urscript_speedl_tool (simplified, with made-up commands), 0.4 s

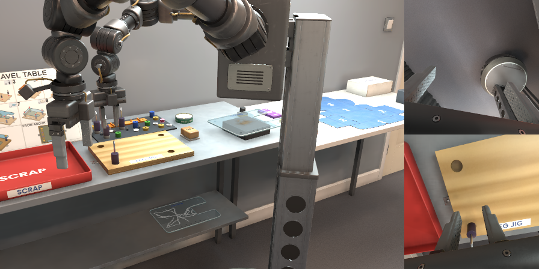R -312 474 1312, 0 100 0, 85 0 53, 34. L -267 351 793, 0 100 0, 16 0 99, 110. Base. Camera 1453, 1 36 93, 100 -2 0

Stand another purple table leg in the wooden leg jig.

right: speedl(in_tool([0.230, 0.055, 0.002, 0.00, 0.00, 0.00]), a=5)
right: rq_move(177)
left: speedl(in_tool([0.000, 0.000, 0.000, 0.00, 0.00, 0.00]), a=5)
left: rq_move(0)
set_base([0.000, 0.000, 0.000])
